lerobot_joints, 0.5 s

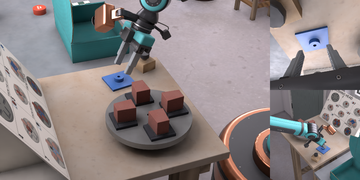R joints 39 -6 120 21 44 -45, 556 -334 54, 46 -6 -88, 12 99 0, 53. Camera 1159 538 725, -48 -65 -58, -81 59 1
{"j1.pos": 39.3, "j2.pos": -5.7, "j3.pos": 119.8, "j4.pos": 21.2, "j5.pos": 43.8, "j6.pos": -45.1, "grip.pos": 48}

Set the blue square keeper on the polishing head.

{"j1.pos": 38.2, "j2.pos": -3.3, "j3.pos": 120.8, "j4.pos": 22.2, "j5.pos": 39.8, "j6.pos": -45.8, "grip.pos": 48}
